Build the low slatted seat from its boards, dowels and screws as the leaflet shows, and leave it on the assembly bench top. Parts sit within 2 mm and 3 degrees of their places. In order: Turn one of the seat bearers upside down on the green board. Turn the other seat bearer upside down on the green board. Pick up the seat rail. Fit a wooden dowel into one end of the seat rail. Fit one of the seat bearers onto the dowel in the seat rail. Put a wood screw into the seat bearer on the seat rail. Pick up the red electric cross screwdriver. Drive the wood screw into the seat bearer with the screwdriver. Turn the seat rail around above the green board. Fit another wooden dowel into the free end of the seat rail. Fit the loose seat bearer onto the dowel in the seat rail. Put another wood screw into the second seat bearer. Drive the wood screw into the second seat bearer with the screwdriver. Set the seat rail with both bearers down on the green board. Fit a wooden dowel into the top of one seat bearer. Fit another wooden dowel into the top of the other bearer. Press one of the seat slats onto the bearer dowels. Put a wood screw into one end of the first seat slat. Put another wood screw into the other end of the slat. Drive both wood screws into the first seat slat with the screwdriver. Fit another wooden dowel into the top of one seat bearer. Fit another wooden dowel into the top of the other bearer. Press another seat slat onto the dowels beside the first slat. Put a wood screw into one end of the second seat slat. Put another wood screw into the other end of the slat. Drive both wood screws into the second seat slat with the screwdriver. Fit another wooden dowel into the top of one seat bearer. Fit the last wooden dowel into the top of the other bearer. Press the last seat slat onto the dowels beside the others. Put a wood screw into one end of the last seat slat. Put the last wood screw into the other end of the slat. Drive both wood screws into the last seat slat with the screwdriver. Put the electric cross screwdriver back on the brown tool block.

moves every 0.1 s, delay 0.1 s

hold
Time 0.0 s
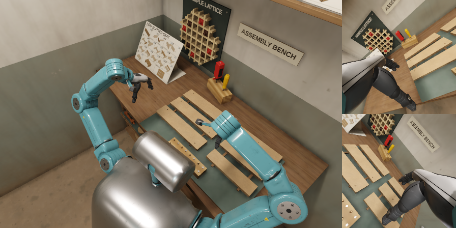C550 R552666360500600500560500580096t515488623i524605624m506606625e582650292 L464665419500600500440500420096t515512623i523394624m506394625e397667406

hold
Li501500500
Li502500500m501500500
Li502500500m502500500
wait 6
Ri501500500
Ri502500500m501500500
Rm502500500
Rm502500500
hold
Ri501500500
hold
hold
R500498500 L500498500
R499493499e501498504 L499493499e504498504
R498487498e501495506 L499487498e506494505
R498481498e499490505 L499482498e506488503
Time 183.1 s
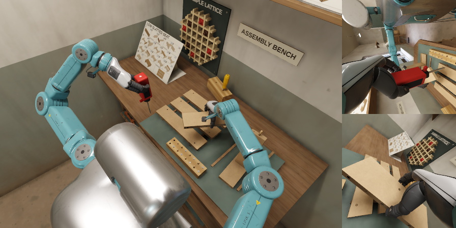C550 R546683397500600505487495599073t515502625i524590625m506590625e567644301 L471625391568561540449500586036t517479624i523428626m507428625e380643381

R531450472500484499500e515481482
R532452471499485499500e511481484
R533453470499485498500e508481485
R535456469499485498500e505480487
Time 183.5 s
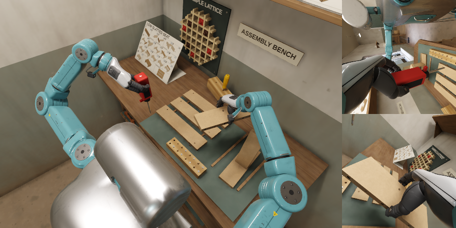C550 R559662385500600505465495594073t515502625i524590625m506590625e575636293 L471625391568561540449500586036t517479624i523428626m507428625e380642381

R537459468499485498500
R538463467499484498500
R537472467499483498500
R535484469498483498500
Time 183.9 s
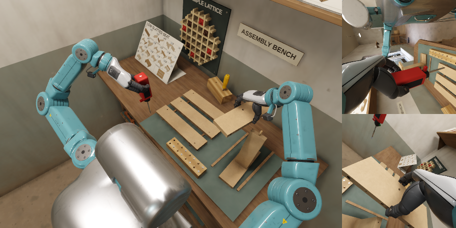C550 R574645372502600505445497584073t515502625i524590625m506590625e576628289 L471625391568561541449500586036t517479624i523428626m507428625e380643381

R527500475499486499500
R516515484499490500500
R509523492499495500500
R503521497
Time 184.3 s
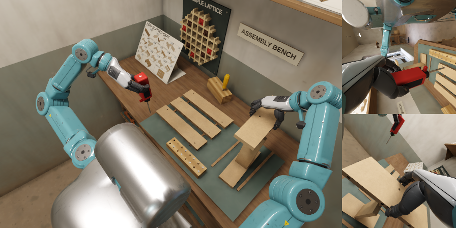C550 R585644362503600505430499571073t515502625i524590625m506590625e576627288 L471625391568561541449500586036t517479624i523428626m507428625e380643381

R500514499
R499506500
R500501500t503541494i498477498
hold
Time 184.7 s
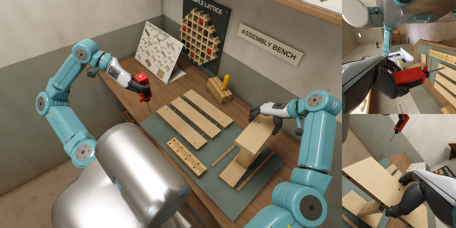C550 R586651361503600504429499570073t515502625i524590625m506590625e579632286 L471625391568561540449500586036t517479624i523428626m507428625e380643381

hold
hold
hold
hold
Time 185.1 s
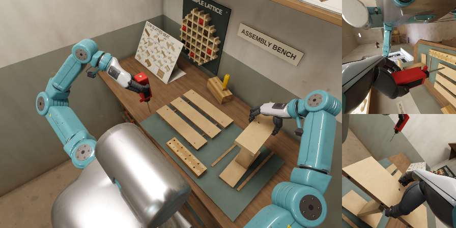C550 R586651361503600504429499570073t515502625i524590625m506590625e579631286 L471625391568561541449500586036t517479624i523428626m507428625e380643381

R499504498501500499500
R498509497501500498500e509506488
R498508497
hold
